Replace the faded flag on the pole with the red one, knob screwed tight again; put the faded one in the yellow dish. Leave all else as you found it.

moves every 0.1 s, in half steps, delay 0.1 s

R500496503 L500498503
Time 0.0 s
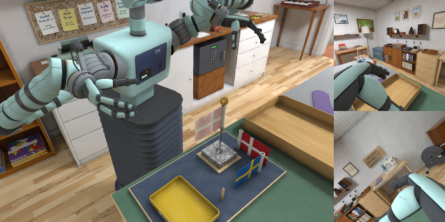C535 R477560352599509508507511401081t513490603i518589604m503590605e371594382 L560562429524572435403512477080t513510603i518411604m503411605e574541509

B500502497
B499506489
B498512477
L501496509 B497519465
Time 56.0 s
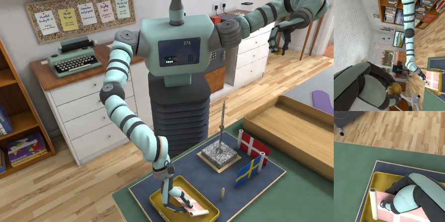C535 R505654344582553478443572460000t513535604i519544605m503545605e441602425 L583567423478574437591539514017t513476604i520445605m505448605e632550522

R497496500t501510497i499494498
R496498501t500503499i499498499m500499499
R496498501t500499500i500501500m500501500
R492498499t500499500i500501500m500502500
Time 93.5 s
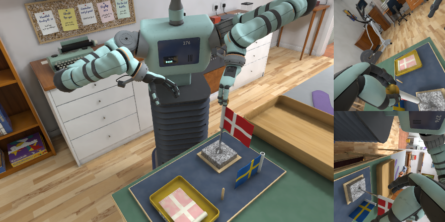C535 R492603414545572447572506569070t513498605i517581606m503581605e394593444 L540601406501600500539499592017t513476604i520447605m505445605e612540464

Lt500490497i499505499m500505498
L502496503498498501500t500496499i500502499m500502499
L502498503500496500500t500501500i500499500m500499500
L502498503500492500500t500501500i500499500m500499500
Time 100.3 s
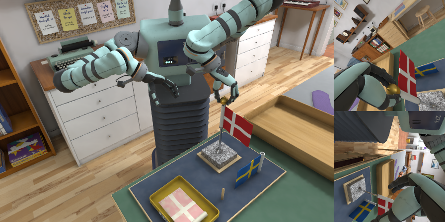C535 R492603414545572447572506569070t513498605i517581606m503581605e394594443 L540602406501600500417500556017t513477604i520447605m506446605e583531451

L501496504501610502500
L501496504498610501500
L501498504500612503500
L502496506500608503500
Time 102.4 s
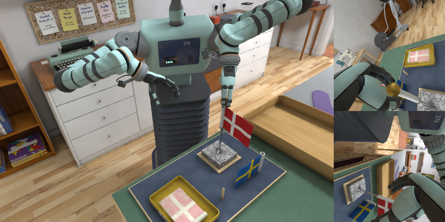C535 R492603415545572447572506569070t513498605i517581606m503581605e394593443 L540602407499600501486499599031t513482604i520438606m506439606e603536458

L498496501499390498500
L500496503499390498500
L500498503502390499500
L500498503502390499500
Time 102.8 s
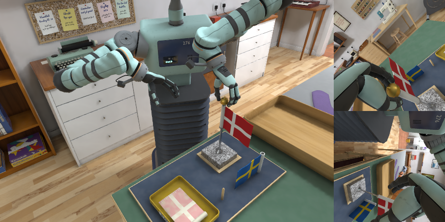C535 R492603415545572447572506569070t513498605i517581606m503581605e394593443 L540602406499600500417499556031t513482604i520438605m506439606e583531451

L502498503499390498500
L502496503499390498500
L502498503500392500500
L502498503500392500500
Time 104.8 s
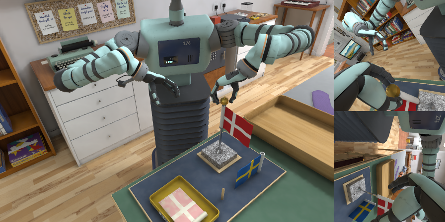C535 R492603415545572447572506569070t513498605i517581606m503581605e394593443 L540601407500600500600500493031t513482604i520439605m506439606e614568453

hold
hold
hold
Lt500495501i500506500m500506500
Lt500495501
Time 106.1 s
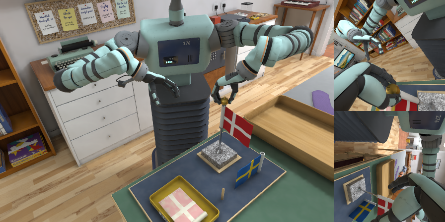C535 R492603415545572447572506569070t513498605i517581606m503581605e394593443 L540602407500600500594500465017t514475604i520447605m505445605e609567449

L498496501500600500500t502475490i498512496m499514494
L498498501500602500500t502472488i498513495m500515493
L498498504500600500500t501471487i498514495m500515493
L498496504499600498500
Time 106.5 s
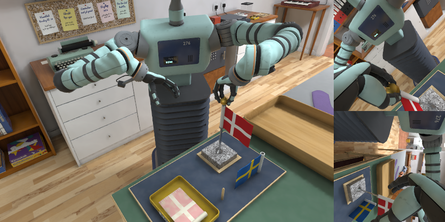C535 R492603414545572447572506569070t513498605i517581606m503581605e394593443 L540602406500600501544501410016t515475604i521447605m506446605e592560441

L498496504497602500500
L498496504499602498500
L499496506499602498500
L501496504499602498500
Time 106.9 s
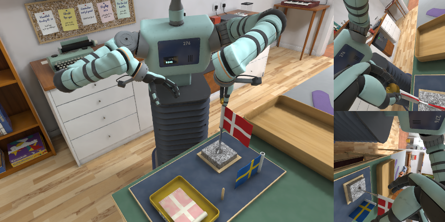C535 R492603414545572447572506569070t513498605i517581606m503581605e394593443 L540602406500600500470500405016t515475604i521447605m505446605e576547440

L501496504499604498500
L501496504500604500500
L502496503500602500500
L502496503499602498500
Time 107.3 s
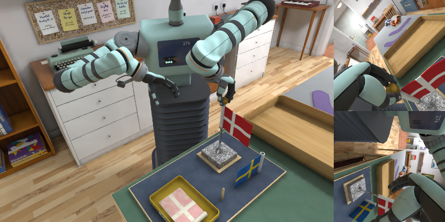C535 R492603414545572447572506569070t513498605i517581606m503581605e394593443 L540602406500600501412500452016t515475604i521447605m505446605e570537444

L502496503498602501500t499472487
L501496504498600501500e538480519
L502496506498596501500
L502496503498586501500
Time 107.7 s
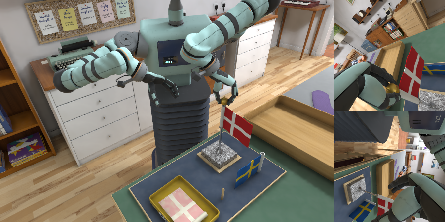C535 R492603414545572447572506569070t513498605i517581606m503581605e394593443 L540602406500600500403500525016t514475604i521447605m505445605e577532448

L501496504500572500500
L501496504500562500500
L501496504500558503500
L501496504500556503500
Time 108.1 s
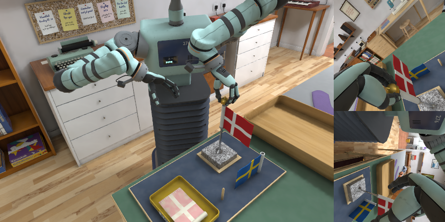C535 R492603414545572447572506569070t513498605i517581606m503581605e394593443 L540602406501600500426500568016t514475604i521447605m505445605e586531452

L501496504498556501500
L501496504498556501500
L502496503501550502500
L502496503501540502500t497472487i497515494
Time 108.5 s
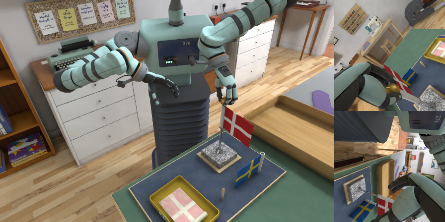C535 R492603415545572447572506569070t513498605i517581606m503581605e394593443 L540602406501600500458500591015t518475604i521447605m505447605e595532456

L500496503500522503500
Lt492472487m500512494
L498494504498504501500
hold
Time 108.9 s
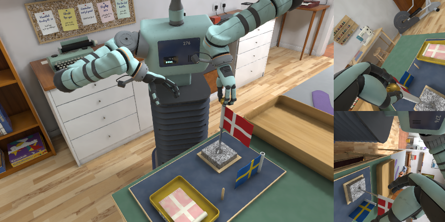C535 R492603414545572447572506569070t513498605i517581606m503581605e394593443 L540602406500600500467500594014t519474604i521447605m504448605e597533457

Lt497479492i498512496m501509496
L501496504t497493498i499504499m500503499
L501496504500500500500t500501500i500499500m500499500
Lt499501500i500499500
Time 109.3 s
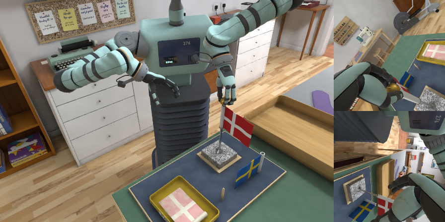C535 R492603415545572447572506569070t513498605i517581606m503581605e394593443 L540602406500600500467500594017t520475604i521445606m504447605e597533457

L500496503500498500500t499502500i500499500m500498500
L500494503t499502500i500498500m500498500
L500492503500498500500t498506500i500495500m500495500
L500488503t496511500i500489499m501488499
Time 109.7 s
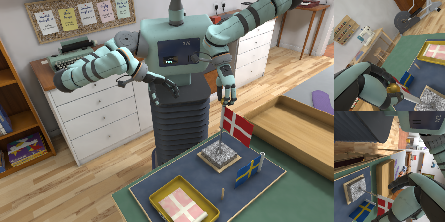C535 R492603415545572447572506569070t513498605i517581606m503581605e394593443 L540601407500600500465500594022t519478604i521442606m504443605e597532457

L501482502t495515501i499485500m501484500
L501474502t496518500i499483500m501482500
L504466502498500501500t497519500i499483500m501482500
L514460500493500507500
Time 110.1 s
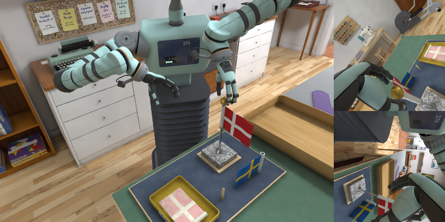C535 R492603414545572447572506569070t513498605i517581606m503581605e394593443 L540596406500600499465500594060t514497605i520423606m505424605e598531459

L525456494486500512500
L545456488480500517500m500498500
L562458483475500520500
L569462480472500520500
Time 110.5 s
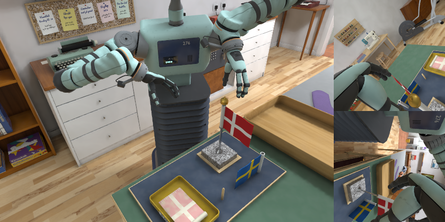C535 R492603415545572447572506569070t513498605i517581606m503581605e394593443 L548587403488598486465509593075t513505604i520418605m506417605e610533468

L570464477471500521500
L571468476472498523500
L569470476473498521500
L561472479476500517500
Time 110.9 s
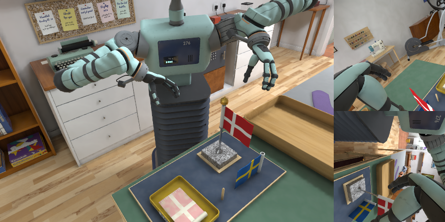C535 R492603415545572447572506569070t513498605i517581606m503581605e394593443 L563580396472590466461522590075t513505604i520418605m506417605e624541481

L553474482479500515500
L538480488484500512500
L523486494490500507500
L509492499
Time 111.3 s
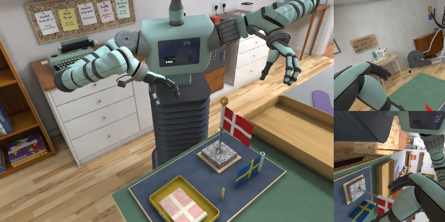C535 R492603415545572447572506569070t513498605i517581606m503581605e394593443 L572576393464582456459529587075t513505604i520418605m506417605e629546488

hold
hold
hold
hold
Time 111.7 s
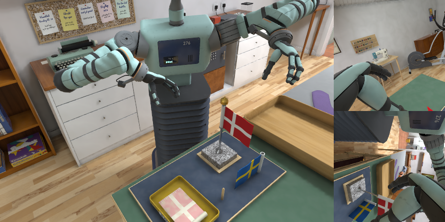C535 R492603415545572447572506569070t513498605i517581606m503581605e394593443 L572576393464582455459529587075t513505604i520418605m506417605e629546488

L498498501
hold
hold
hold
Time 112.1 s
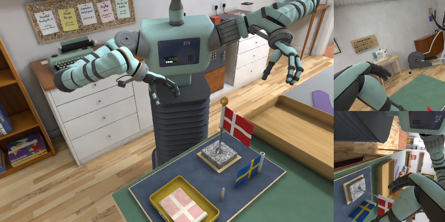C535 R492603415545572447572506569070t513498605i517581606m503581605e394593443 L572576392464582456459529587075t513505604i520418605m506417605e629546488

done
